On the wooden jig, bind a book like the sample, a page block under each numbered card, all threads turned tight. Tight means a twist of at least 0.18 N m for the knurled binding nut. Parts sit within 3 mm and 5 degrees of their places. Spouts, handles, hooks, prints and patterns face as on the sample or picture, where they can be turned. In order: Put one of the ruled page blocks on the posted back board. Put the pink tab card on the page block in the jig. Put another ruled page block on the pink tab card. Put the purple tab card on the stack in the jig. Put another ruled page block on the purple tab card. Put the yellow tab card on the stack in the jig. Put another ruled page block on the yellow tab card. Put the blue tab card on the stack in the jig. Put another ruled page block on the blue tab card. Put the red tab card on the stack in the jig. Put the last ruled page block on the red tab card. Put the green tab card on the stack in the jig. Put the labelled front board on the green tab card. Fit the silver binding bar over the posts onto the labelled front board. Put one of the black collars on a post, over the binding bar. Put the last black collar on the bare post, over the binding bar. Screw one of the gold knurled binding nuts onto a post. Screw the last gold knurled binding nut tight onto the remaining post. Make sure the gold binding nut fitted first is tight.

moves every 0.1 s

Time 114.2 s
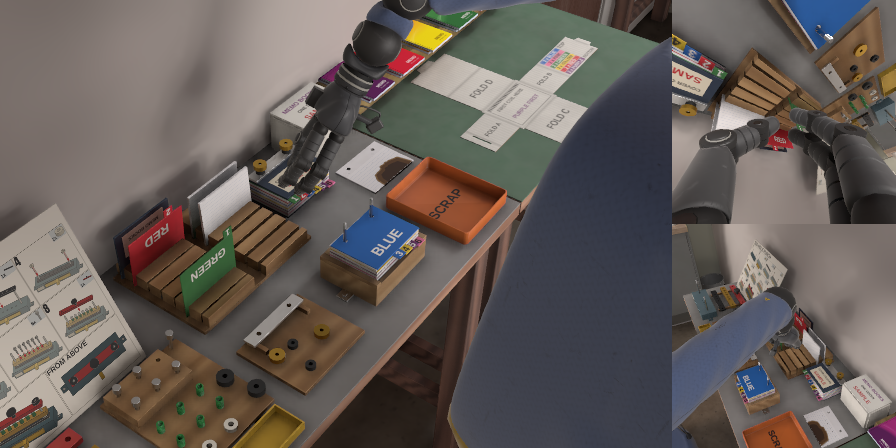C542 R477765574452583472518478404011t500483677i515516678m485516678e625672599

R460496514516476488500
R461497513515476489500
R462498513515476489500
R463499512516476489500
R465500511516476489500
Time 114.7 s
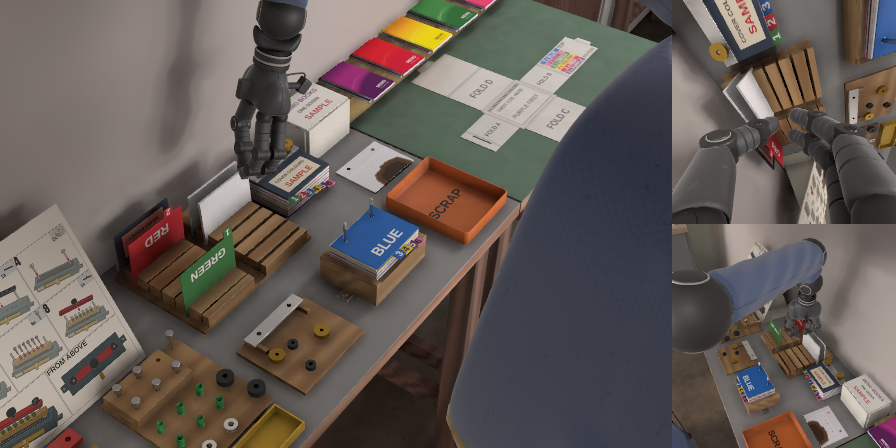C542 R459765582480596480555494417011t500483677i515516678m485516678e581656595

R468502510516476489500
R475507507514478491500
R483513504512482492500e445491473
R492518501509488495500e464498481
R497517499506493497500e479505487
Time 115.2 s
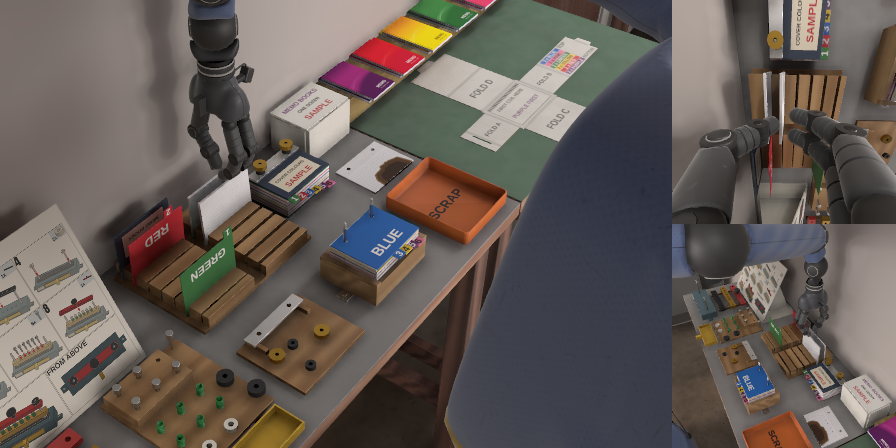C542 R448770586499600497580499440011t500483677i515516678m485516678e552647582

R500512499
R500508498
hold
R499501498
hold
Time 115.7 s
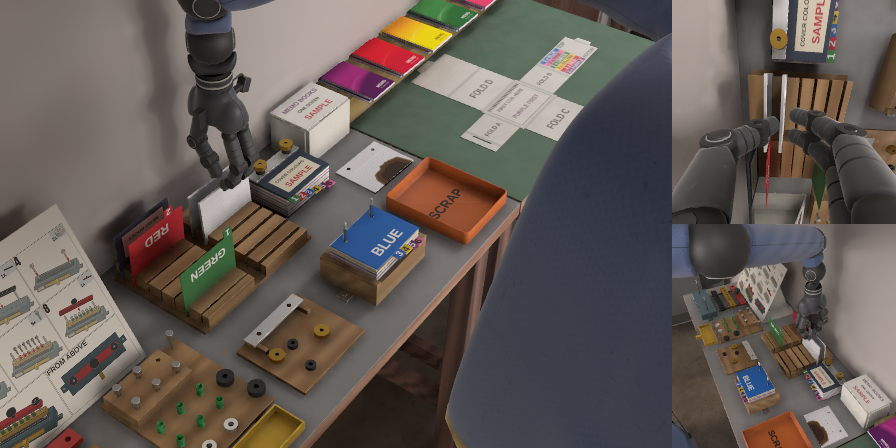C542 R448774586500600500582500442011t500483677i515516678m485516678e550649581

R500499498
hold
hold
R499501499
R498505500
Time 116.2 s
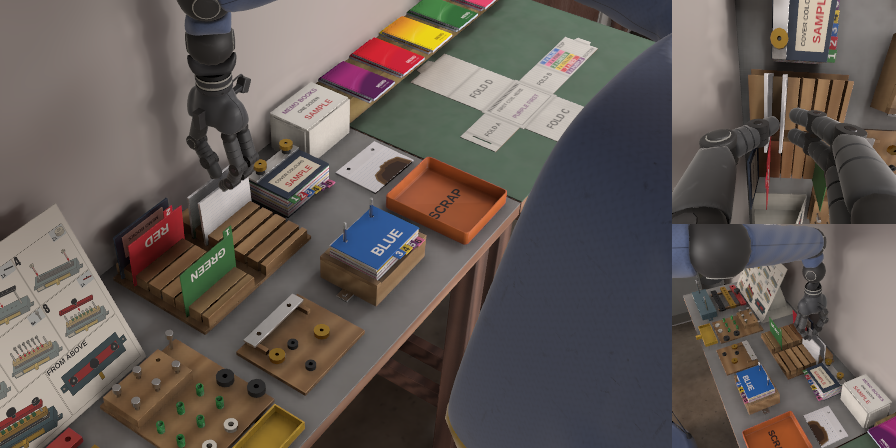C542 R447775586500600500582500442011t500483677i515516678m485516678e550649581

R498511500
R499516500
R501519498
R502518497t500504500i500497500m500496500
R502513497t500505500i500496500m500495500
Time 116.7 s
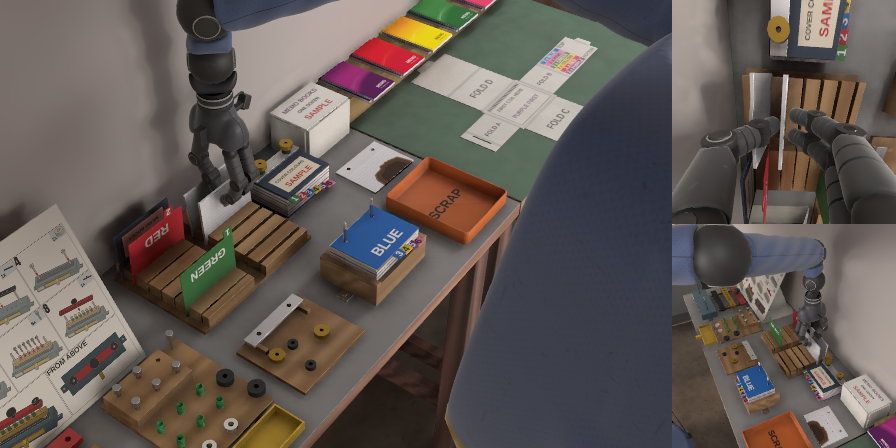C542 R448784586500600500582500442008t500485677i515515678m485515678e548655579

R502507498t500505500i500496500
R501503498t500505500i500496500m500495500
Rt500499500i500496500m500499500
Rt500505497i500497498m500496498
Rt500516492i500489495m500488494
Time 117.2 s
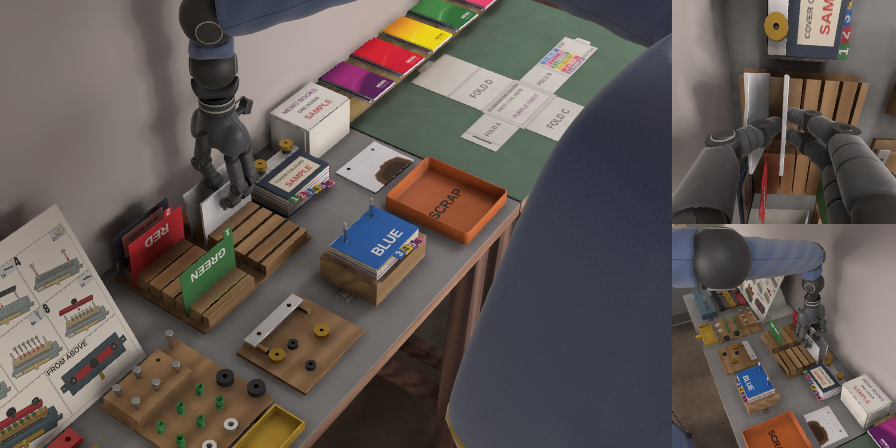C542 R448785586500600500582500442001t500488676i515511678m485511678e548656579

Rt500526486i500482491m500481491
Rt500527485i500480490m500479490
R500497499i500479490
R500492499
R500485499
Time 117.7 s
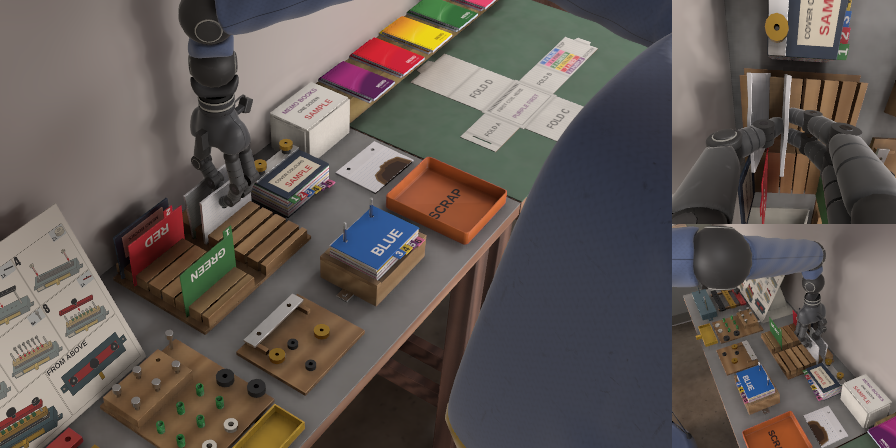C542 R448784586500600500582500442000t500490675i515511677m485511677e548656579

R500472499
R500460498
R500451498499501500500
R501448498498502501500e507467504
R505454498495507503500e517473509
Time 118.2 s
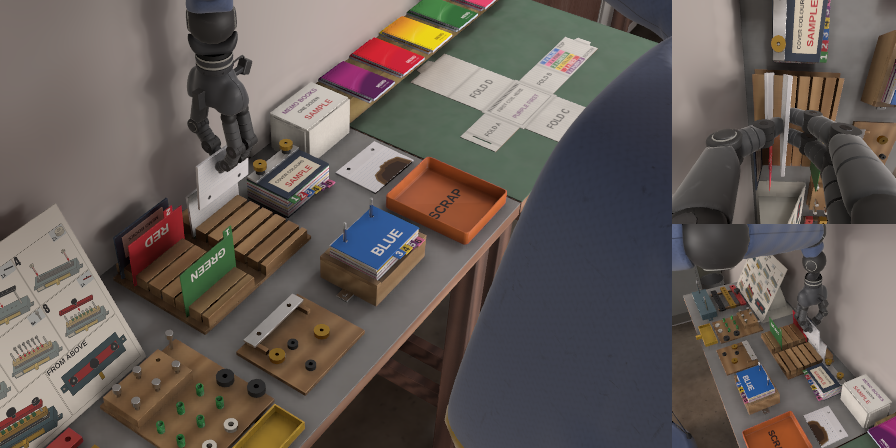C542 R448762586498600498580501440000t500490675i515511677m485511677e552643582

R511465496492513505500e532489517
R519480494488519508500e550509525
R526493491485522510500
R530499490484524511500
R531499489484525511500
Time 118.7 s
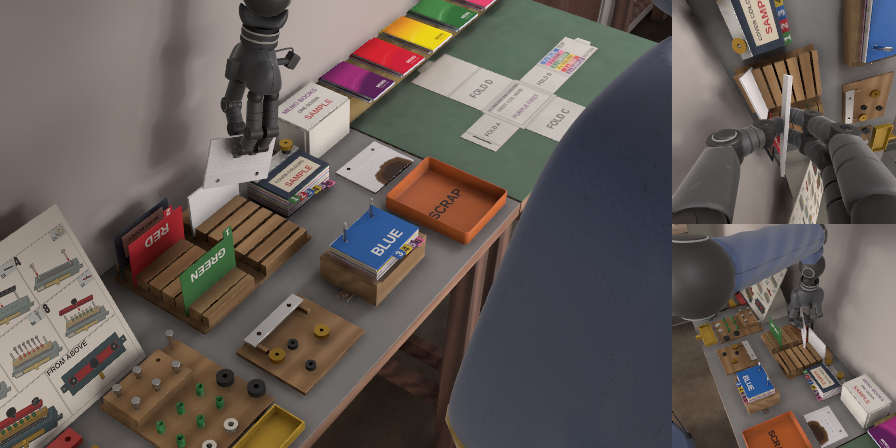C542 R459755582478596481554495416000t500490675i515511677m485511677e580646595

R532500488483525511500
R532500487483525512500
R533501487483526512500
R534502486483527513500
R535502486482528513500e591543491
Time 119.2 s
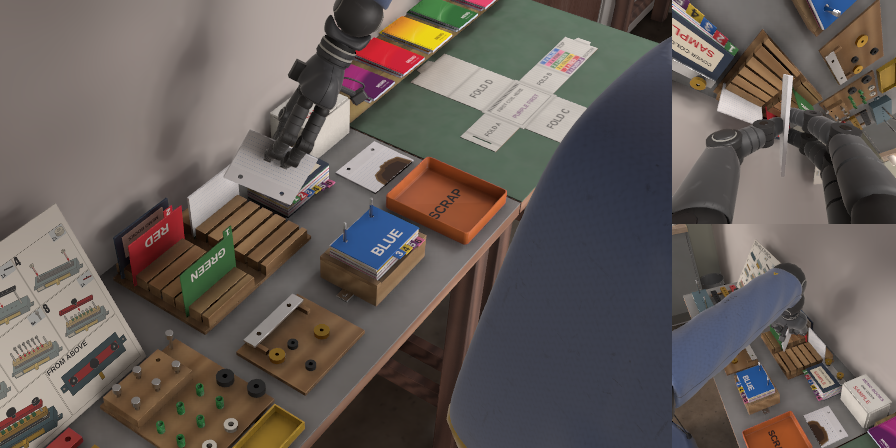C542 R475755576448581472514476404000t500490675i515511677m485511677e623667600

R537502485481529514500e590538485
R537501484481529514500
R538502483481529515500
R536501484481529515500
R536502484482529514500
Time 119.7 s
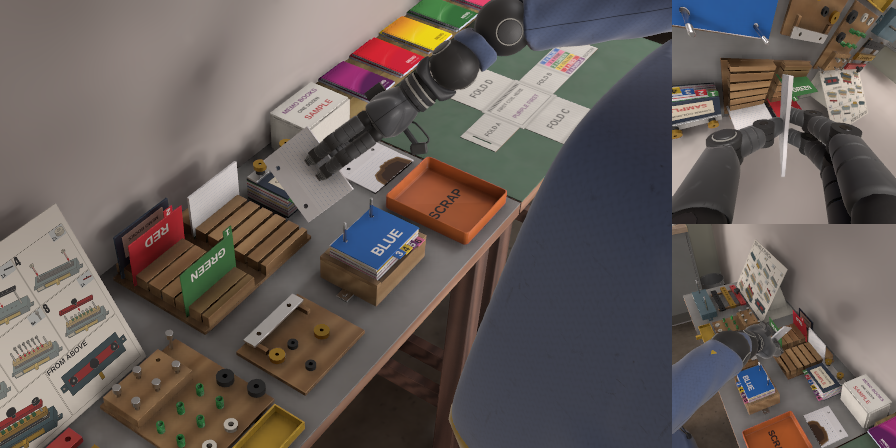C542 R494755569420557483477444420000t500490675i515511677m485511677e666683590

R534502484482528514500
R533503484483528513500
R532503485483527513500e546517469
R532506484484527513500e538517471
R530508485484527513500
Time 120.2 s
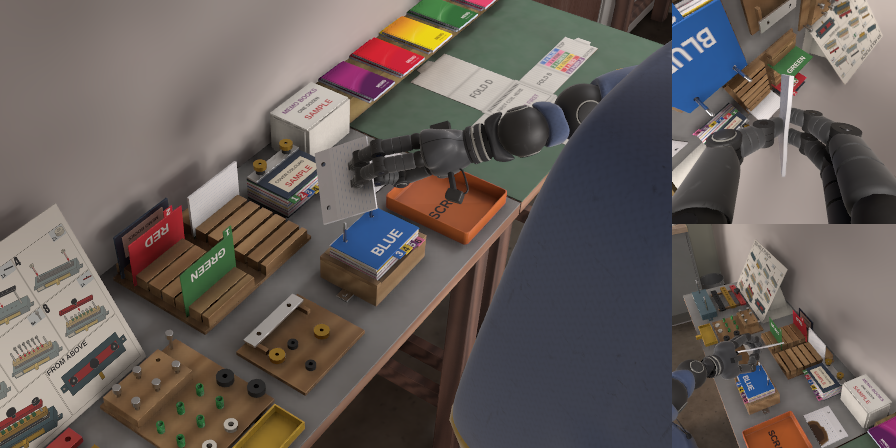C542 R510756563408538511461419457000t500490675i515511677m485511677e691693575

R528509485484527513500
R523511487484527513500
R519514489484528513500
R512516491484528512500
R507519493485527511500e481562471
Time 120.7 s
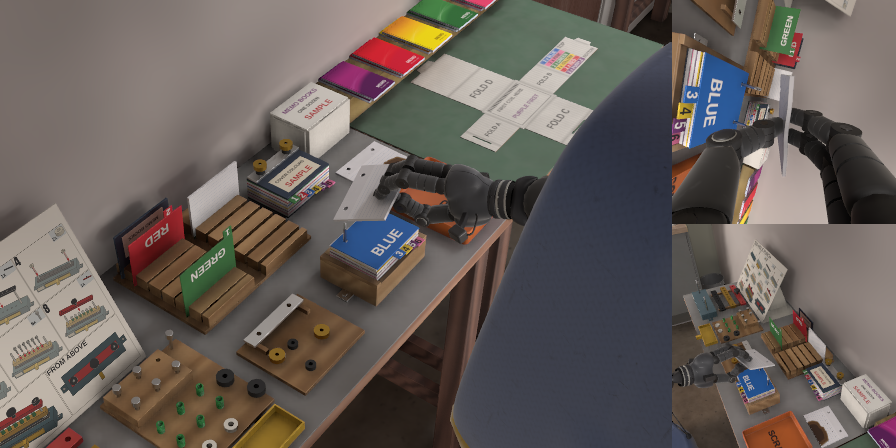C542 R520762559414527543470405501000t500490675i515511677m485511677e695713562

R503520495488522509500
R501519496493515506500
R501514498496509504500
R501508498
R500504498t500525486m500478489
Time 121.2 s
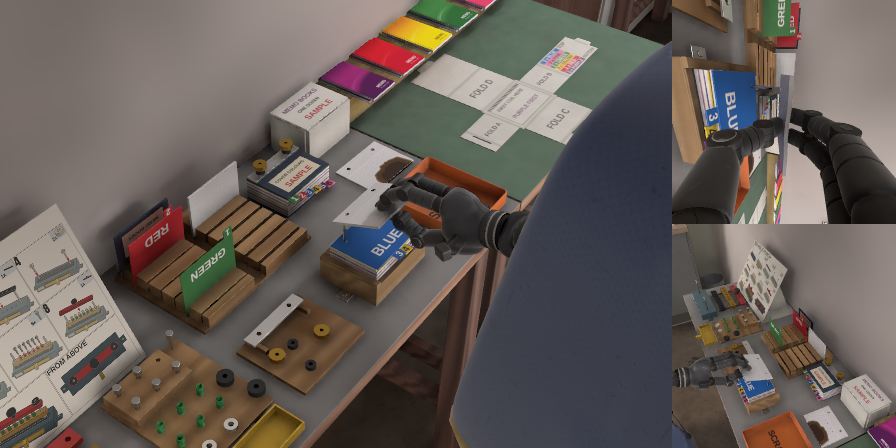C542 R521769558421526556480403516000t500490675i515511677m485511677e689731553

R499502498
hold
R500500499
hold
hold
hold
